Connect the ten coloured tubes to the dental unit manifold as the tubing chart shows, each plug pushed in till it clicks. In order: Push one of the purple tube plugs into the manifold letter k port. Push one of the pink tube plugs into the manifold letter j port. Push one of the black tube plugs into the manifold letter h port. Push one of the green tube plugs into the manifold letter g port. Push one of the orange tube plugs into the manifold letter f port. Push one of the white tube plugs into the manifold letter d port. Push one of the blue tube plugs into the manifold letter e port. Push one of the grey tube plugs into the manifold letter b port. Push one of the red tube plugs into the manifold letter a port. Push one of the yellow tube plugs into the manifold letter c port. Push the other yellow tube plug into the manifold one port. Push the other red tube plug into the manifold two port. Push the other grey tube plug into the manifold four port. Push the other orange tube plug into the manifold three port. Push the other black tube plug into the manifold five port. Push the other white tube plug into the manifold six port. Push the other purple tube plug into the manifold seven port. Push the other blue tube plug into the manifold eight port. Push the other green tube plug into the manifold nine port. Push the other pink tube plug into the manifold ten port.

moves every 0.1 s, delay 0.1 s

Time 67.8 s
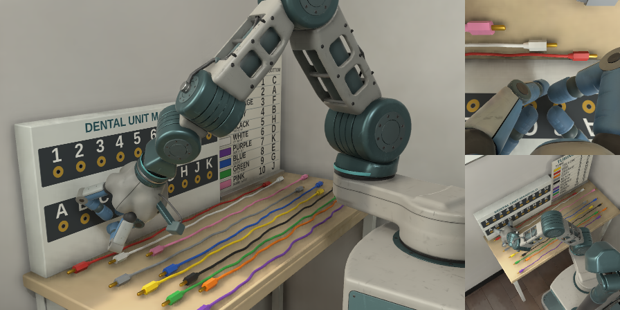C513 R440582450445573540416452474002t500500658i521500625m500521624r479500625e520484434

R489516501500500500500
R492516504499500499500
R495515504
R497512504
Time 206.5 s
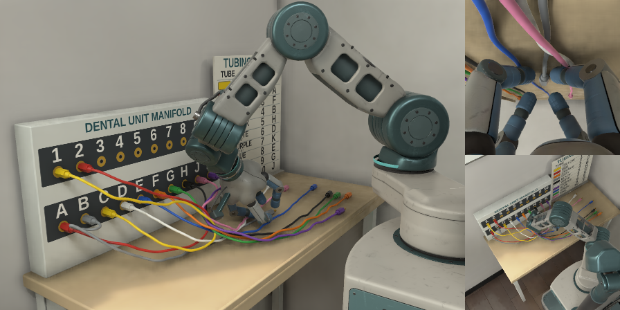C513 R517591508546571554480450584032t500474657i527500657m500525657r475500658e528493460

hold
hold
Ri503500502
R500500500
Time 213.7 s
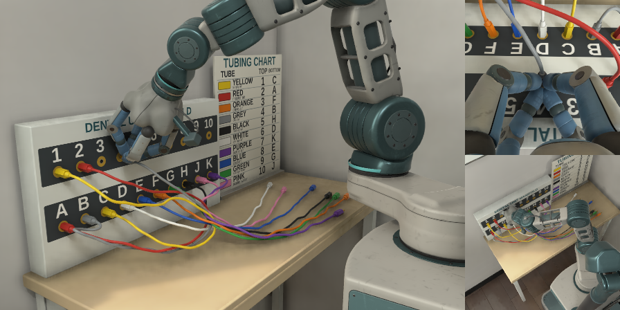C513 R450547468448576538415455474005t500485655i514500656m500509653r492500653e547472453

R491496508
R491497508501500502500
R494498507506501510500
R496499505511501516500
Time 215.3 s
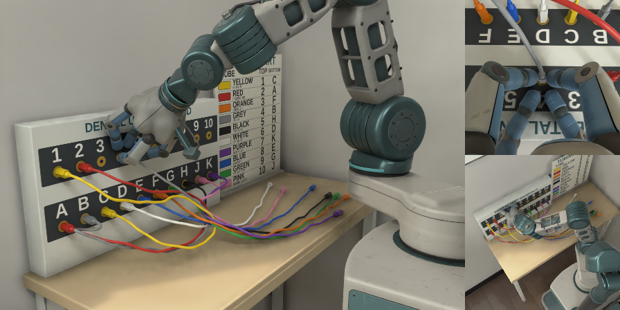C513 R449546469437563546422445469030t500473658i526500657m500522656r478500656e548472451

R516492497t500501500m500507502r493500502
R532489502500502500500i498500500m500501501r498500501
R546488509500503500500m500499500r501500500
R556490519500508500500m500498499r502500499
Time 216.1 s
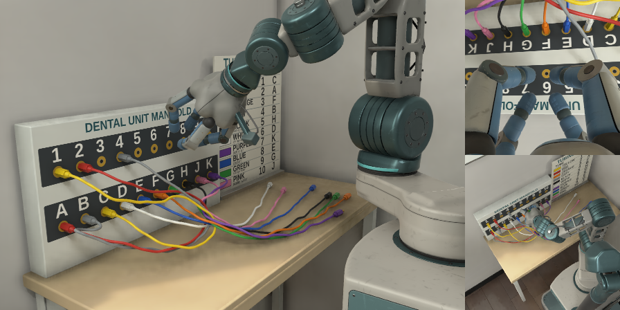C513 R484540479447563557418444485033t500474658i526500658m500526657r475500657e575469462

R557504536499522500500
R556506537498522499500
R556507538498522499500e524500499
R555509538499522499500e525499492
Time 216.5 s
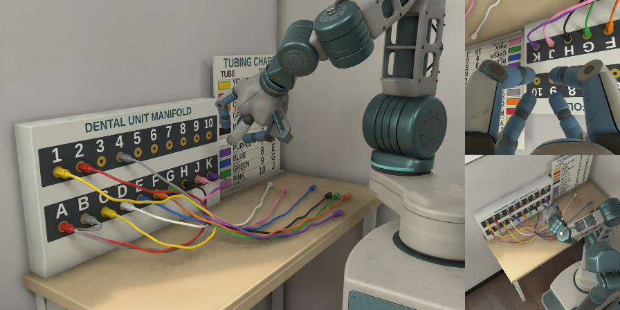C513 R508542494466564568418444512033t500474658i526500658m500526657r475500657e585469464

R556510538499522500500e522500491
R554513538498522500500e519500491
R553515538498522499500e514500491
R552517538498521499500e508501490
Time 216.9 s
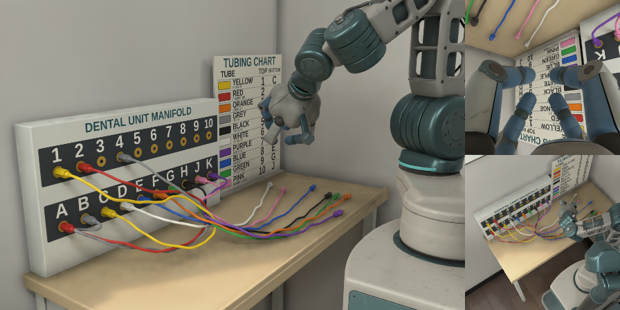C513 R532547511489566574426444538033t500474658i526500658m500526657r475500657e593469460

R550520538498521500500e502502493
R550524538498521500500e494504497
R548528537498521500500e486506503
R544534535498521500500
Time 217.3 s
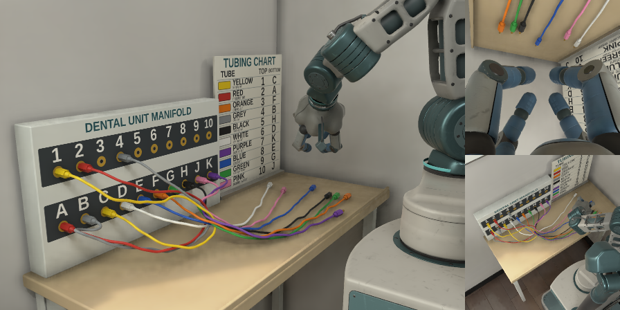C513 R554557527512568572441446560033t500474658i526500658m500526657r475500657e591470459

R540540532498520499500
R531546526498519499500
R522547519498517500500
R511538510498513500500
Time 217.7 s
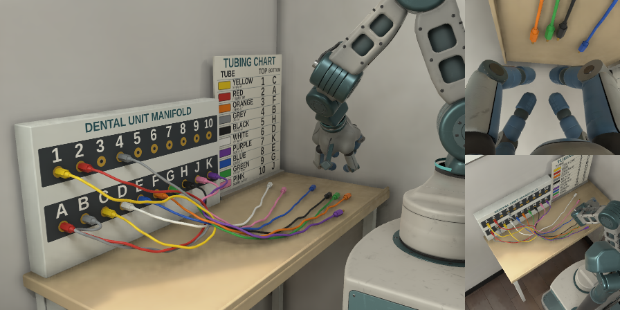C513 R570574539533570564461449577033t500474658i526500658m500526657r475500657e577477470

R503525504499508500500
R499512500
hold
hold
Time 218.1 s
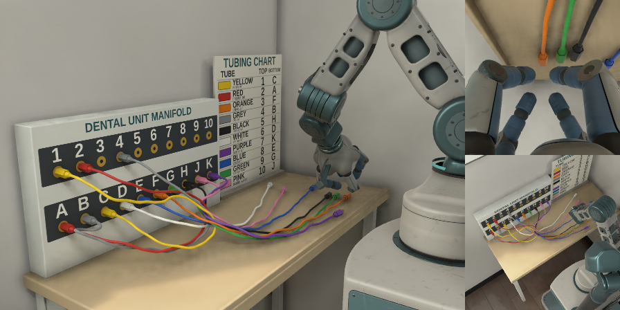C513 R572584540539571559469450581033t500474658i526500658m500526657r475500657e571481474

hold
hold
R497505497t500507500i494500500m500495500r505500500
R494510495500501500500t500513500i488500500m500489500r512500500
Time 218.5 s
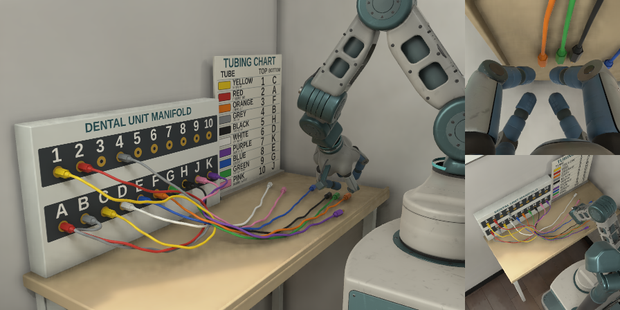C513 R572584540539571559469450581030t500476658i524500658m500525657r475500657e570481474

R495513496i488500500m500489500
R498514498i494500500m500495500r505500500
R500513500i496500500m500495500r504500500
R500510500t500502499i498500499m500499499r502500499
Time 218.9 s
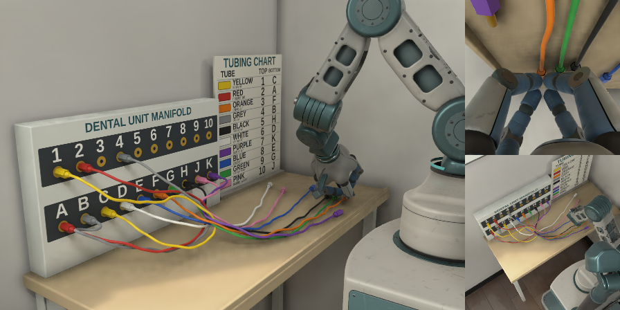C513 R571590539540571559470450581009t500487658i514500658m500515657r485500657e566485475

R500507500t500498499i502500499m500502499r499500499e498506501
R500504500t500492500i508500500m500508500r492500500e499504501
R500501500t500488500i512500500m500510501r489500501e502502499
Rt500490501m500508501r491500501e502500499
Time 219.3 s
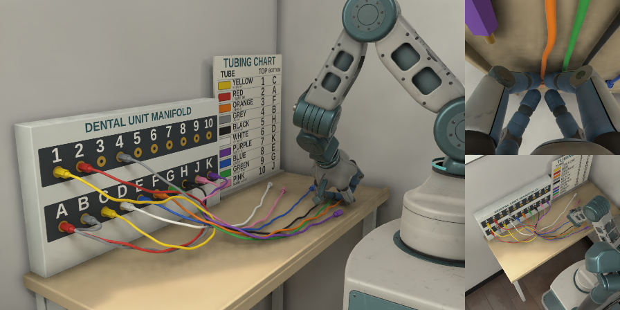C513 R571592539540571559470450581020t500481657i519500657m500521657r480500657e565486476

R499499500t500492500i509500500
R498499501t500494501i507500501
R498499501t500494501m500501500r499500500
R498499501i505500502
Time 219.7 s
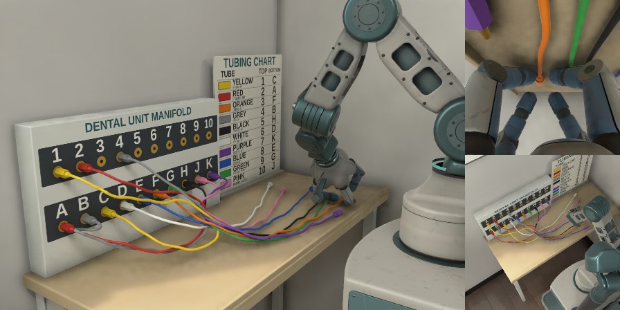C513 R570591539539571559469450581032t500474657i526500657m500525658r475500658e565486476

hold
R499500500
Ri502500500m500498499r502500499
Rt500503499i495500498m500493497r507500497
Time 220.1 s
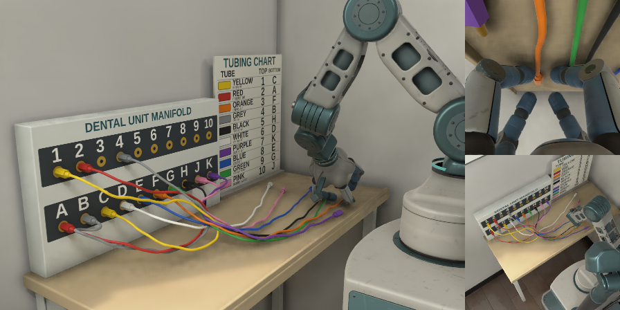C513 R570591539539571559469450581032t500473657i527500657m500524657r476500657e565486476

Rt500506497i490500496m500489495r511500495
R502499501t500509496i486500494m500487494r514500494
R504496504t500499501i503500502m500506502r494500502
R507495506499500500500
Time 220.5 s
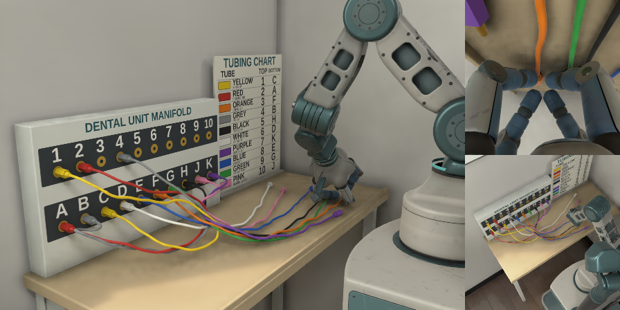C513 R571590540539571559469450581017t500480654i517500653m500515653r486500653e566485476

R510497507t500495503
R509501506
R506503505m500502501
R503504504t500505500i495500500m500497500r504500500
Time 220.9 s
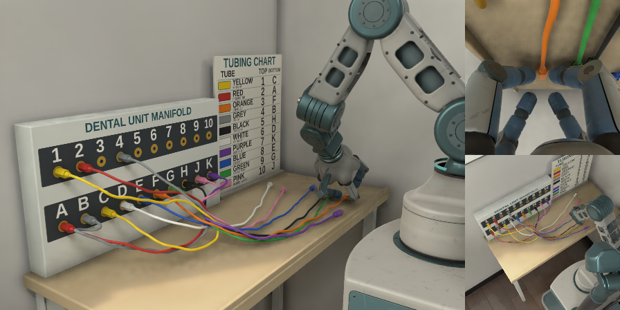C513 R574590542539571558469451581031t500475657i525500657m500525657r475500657e568485477

R501504503i495500500m500496500
R500504501t500505500i495500500m500496500r504500500
R500503500t500504500i495500500m500496500r504500500
R500503500m500496500r504500500
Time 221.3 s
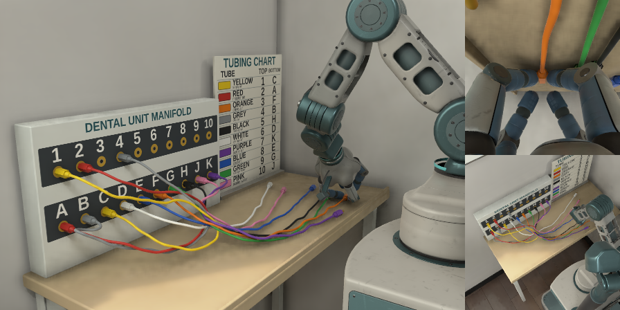C513 R574591543539571558469450581022t500480658i520500657m500521657r480500657e568486478

Rt500505498i492500497m500493497r507500497
Rt500514493i479500489m500481490r519500490
Rt500520489i471500482m500474484r526500484
R501500500t500523487i467500478m500475483r525500483
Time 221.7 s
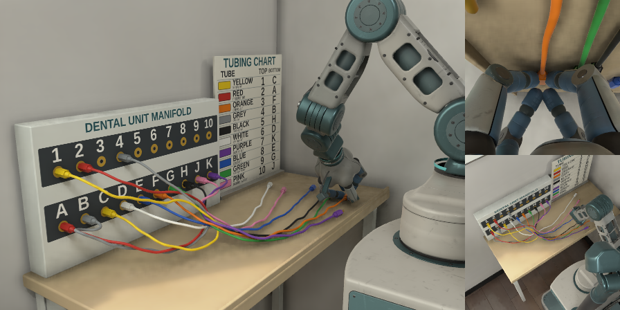C513 R574592543539571558469450581008t500483656i517500657m500510652r491500652e567486479

R501497500t500522487i467500477m500477484r523500484
R501493500t500520488i470500480m500480486r520500486
R500491500t500514492i478500486m500487492r512500492
R500489500t500509496i485500492m500494497r506500497
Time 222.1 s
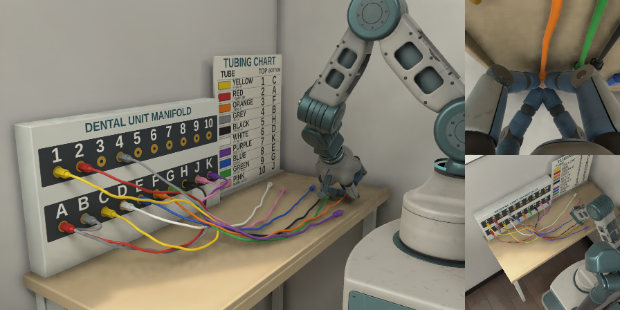C513 R574589543539571558469450581007t500484656i516500657m500510653r491500652e569485478

R500489500r506500497
R500491500
R500495500t500511495
hold
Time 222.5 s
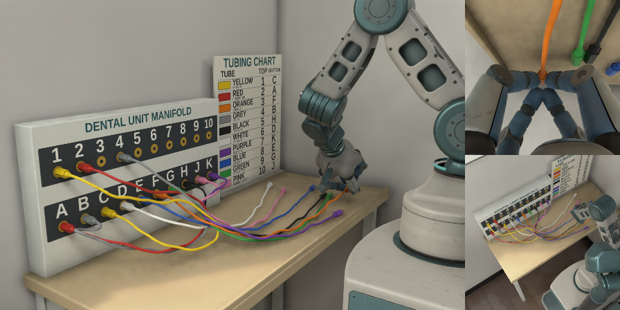C513 R574586543539571558469450581008t500483657i517500657m500510653r490500653e571482476

hold
hold
R499496499
R498490498
R496480495
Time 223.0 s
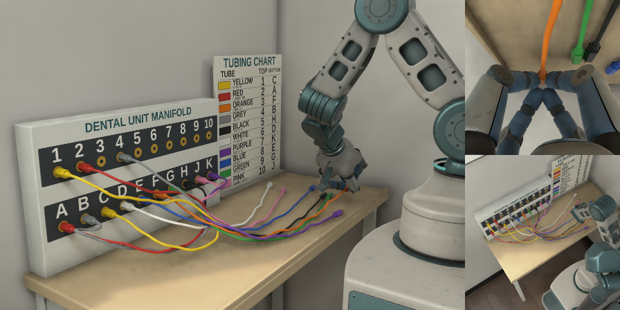C513 R574585543539571558469450581008t500483657i517500657m500510653r490500653e572481476

R492470492500499499500
R487460486500497499500t500512494i482500490m500491495r509500495
R481455480500494500500t500514492i478500487m500487492r513500492
R475453473500490500500t500516491i475500485m500484490r516500490
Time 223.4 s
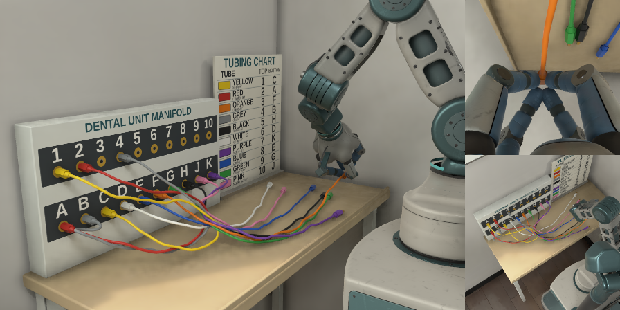C513 R570571538538571560466451580008t500484657i517500657m500510653r491500653e580474467

R470455469500488500500t500518489i472500482m500481487r519500487
R465460466500484499500t500520488i469500479m500478485r521500485
R461465464500481499500t500522486i466500476m500476482r524500482
R459469462500480500500t500522487e513497492
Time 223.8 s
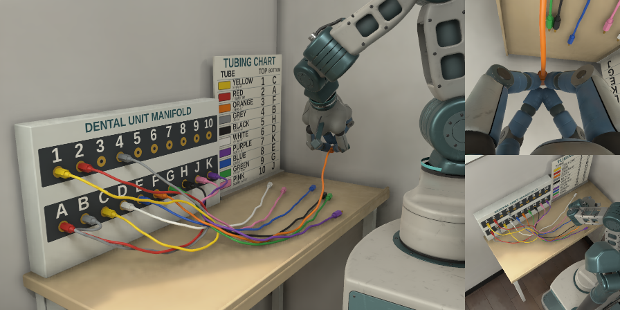C513 R556553525524571566450450571005t500485656i516500656m500509653r492500653e590469460

R457473461500480500500
R456476460500480499500
R454480460500479499500
R452483460500479500500
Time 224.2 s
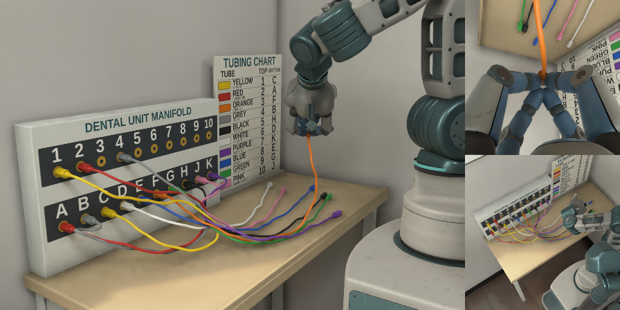C513 R538542509504571570432451554005t500485656i516500656m500509653r492500653e591469460

R452485459500479500500
R451488460500479500500
R451491461501479500500
R451493461501479500500e480501492
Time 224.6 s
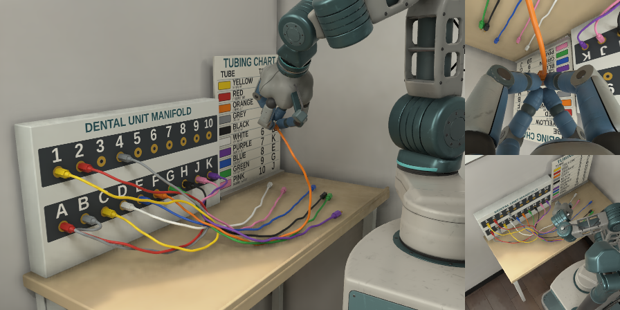C513 R517536492482571568419451531005t500485656i516500656m500509653r492500653e584469460

R450495461500479500500t500519489i470500480m500479486r520500486e480501492
R449497463499479500500t500521488i467500477m500476483r523500483e478501496
R447500464499479501500e476501498
R446503465500479501500t500521487e475500497
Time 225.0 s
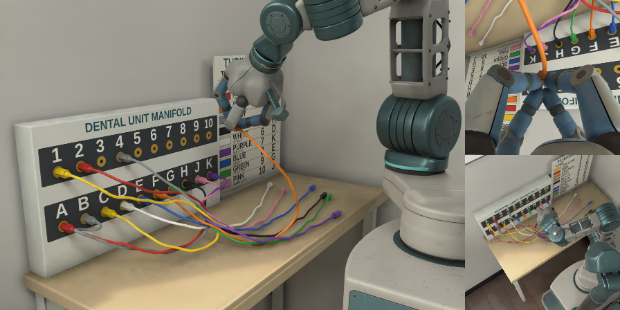C513 R495534476463571560413451505005t500485656i516500656m500509653r492500653e574469457

R447504466500480501500
R446507469500482500500
R445511472500484501500
R446516476500487501500
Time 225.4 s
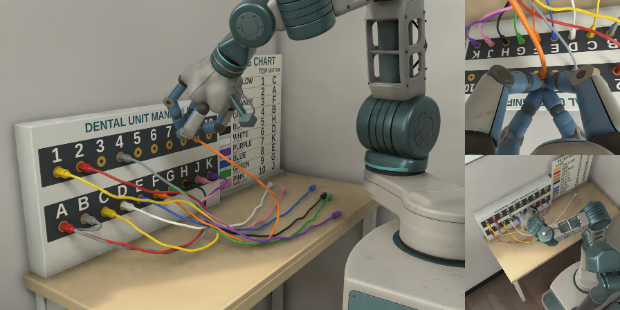C513 R469537461448571547415451479004t500486655i516500656m500509653r492500653e561470453

R449518482499491501500
R457519490499495501500
R467518497
R479514501
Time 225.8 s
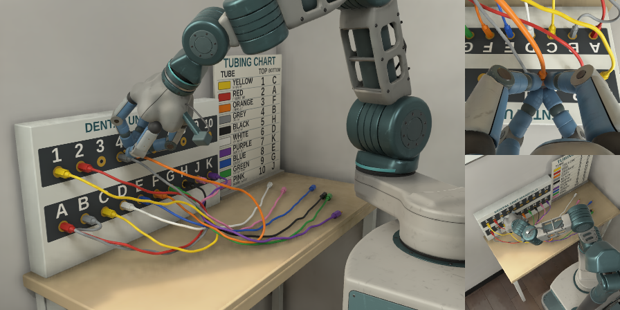C513 R451544455444571542417451472004t500486655i516500656m500509653r492500653e547474447

R488510503
hold
R499501502t500516491i473500483m500483488r517500488
R500500501t500510495i481500490m500491495r509500495
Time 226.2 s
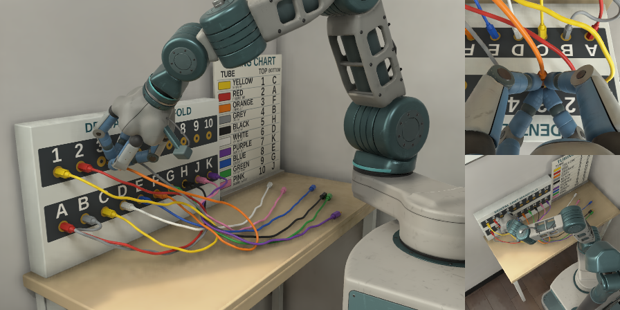C513 R447547456443571542418450472004t500486655i516500656m500509653r492500653e544475447

Rt500508497i484500492m500494497r506500497
Rt500509496m500493496
hold
hold
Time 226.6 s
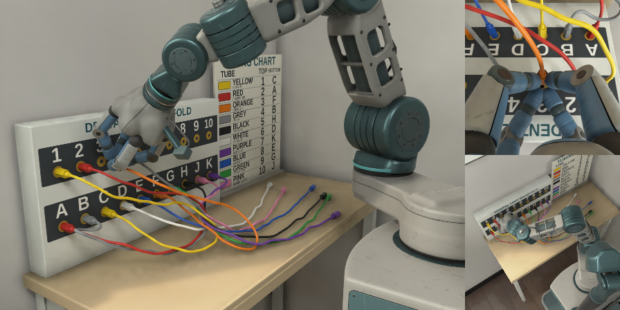C513 R447547456443571542418450472006t500485656i517500657m500510654r491500653e544475447

R496500504
R492499508
R492499508
R495499505
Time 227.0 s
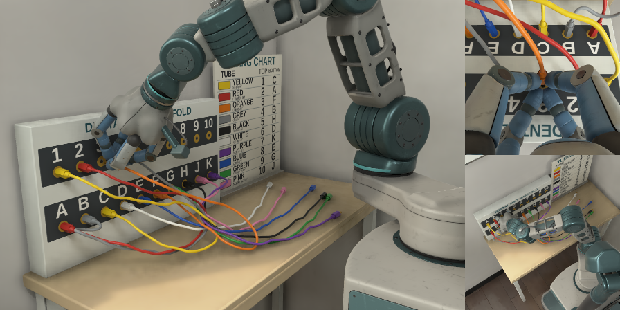C513 R445547458443571542418450472007t500485656i517500657m500510654r491500653e543476447

R496500503
R495500503
R495499503
R495498504
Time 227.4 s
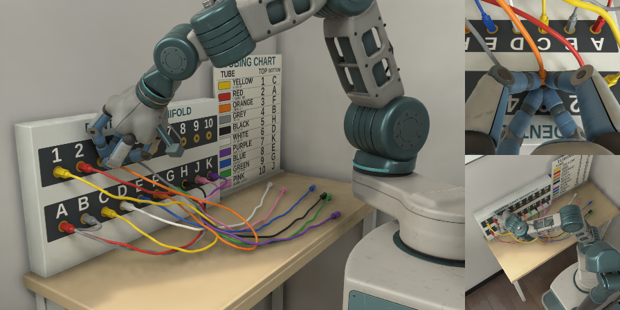C513 R443547460443571542418450472006t500485656i515500657m500510654r491500653e542476447

R494497505t500512494i481500489m500488493r511500493
R492498507t500514493i478500487m500485491r515500491
R491499508t500516491i475500484m500482488r518500488
R491499509502500503500t500518489i472500481m500479486r521500486
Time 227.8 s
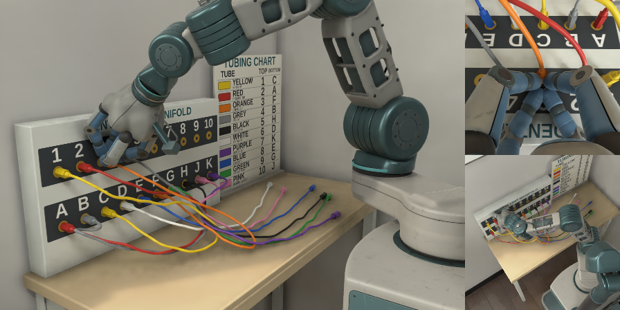C513 R441547461444571541417451472005t500486656i515500656m500510653r491500653e540476448

R493500508508500511500t500520487i469500478m500476483r523500483
R495501507513501519500t500522487i467500477m500476483r524500482
R496499506510501516500
hold
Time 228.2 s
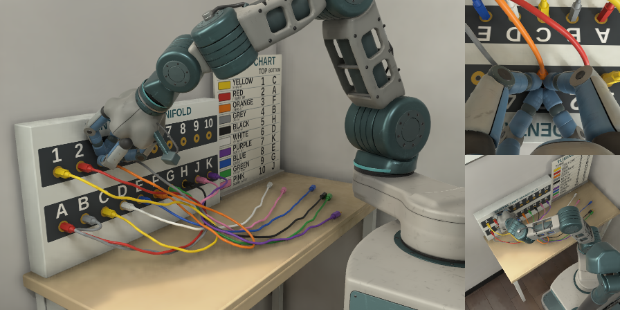C513 R441547461434557548425443466004t500486656i515500656m500509653r492500653e541478444

hold
hold
R494497507502501503500
hold
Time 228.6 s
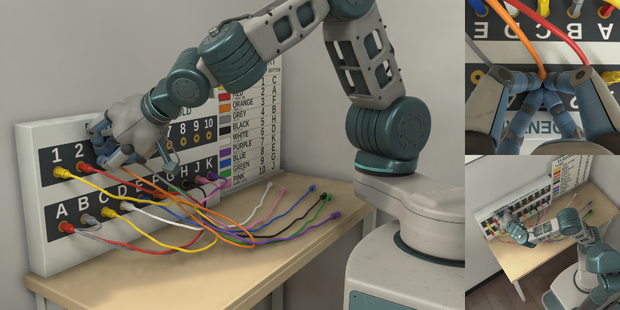C513 R441547461433556549427442465005t500485656i515500656m500509653r492500653e541478444

hold
hold
R497499504t500521487i468500477m500477483r523500483
R499500502t500512493i480500487m500488492r512500492
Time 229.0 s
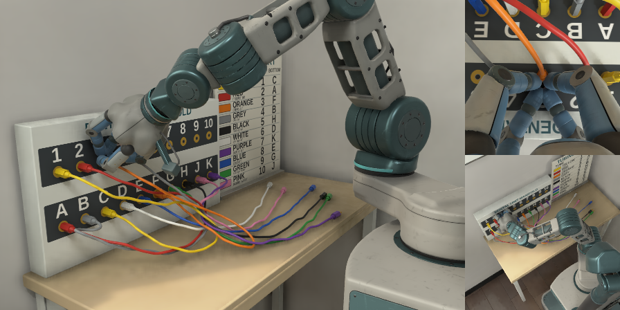C513 R441547461432554550427441465005t500485656i515500656m500509653r492500653e540478444

R500500500501500502500t500498499i499500497m500505501r494500501
R501500500t500490501i510500501m500516504r484500504
R503500499t500489502i511500502r484500505
R505499498t500489502i512500502m500515505r485500505
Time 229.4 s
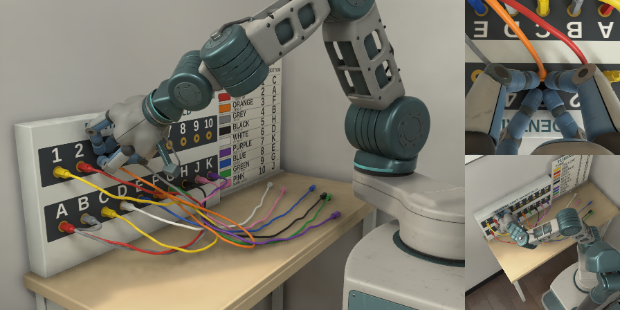C513 R442547460432553550428441465021t500477657i521500657m500517654r483500654e541478443

R507494498t500495501i509500501m500512504r488500504
R513487498t500499500i502500500m500510503r490500503
R528481504500501500500t500502500i498500500m500505502
R544477511499503500500m500499500r501500500
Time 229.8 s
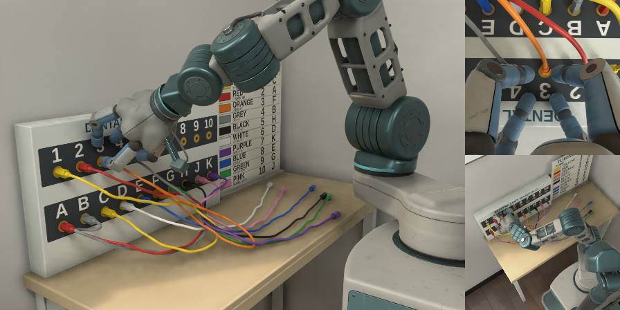C513 R450541460432553550428440465036t500474658i527500658m500529658r471500658e547475445

R554479521499507500500m500497499
R558484530498512501500m500497499r503500499e543492518
R558490536498516501500
R559494539497519500500
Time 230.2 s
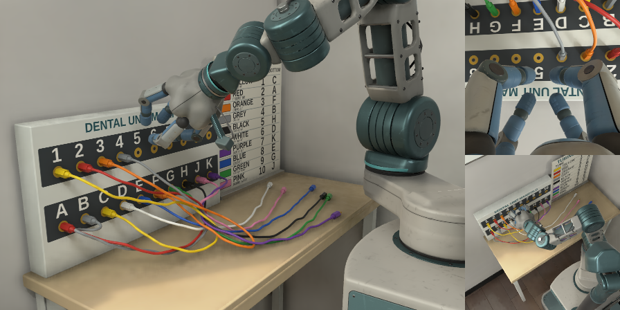C513 R472535471439553558425438477033t500475658i526500657m500526657r474500658e565471453

R557498541497520500500
R555501543497520500500
R555504544497520500500
R555507545496521499500
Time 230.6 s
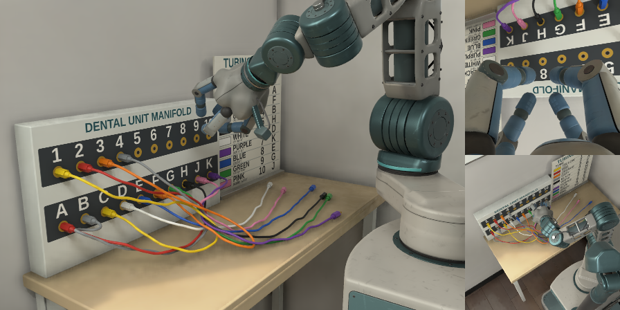C513 R496535489456556570422437501033t500475658i526500657m500526657r474500657e577469459

R554510545496521499500
R553512545497520499500
R552515545497520499500
R550517545496520499500
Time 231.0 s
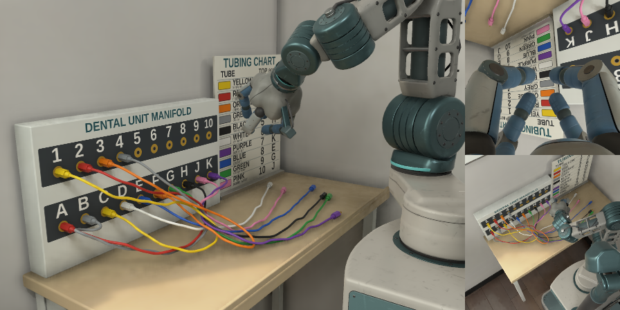C513 R519540507478560577426439527033t500475658i526500657m500526657r474500657e587469461

R549521544496520499500
R548525543496519499500
R546530542496519498500e495502496
R543535541495519498500e485506500
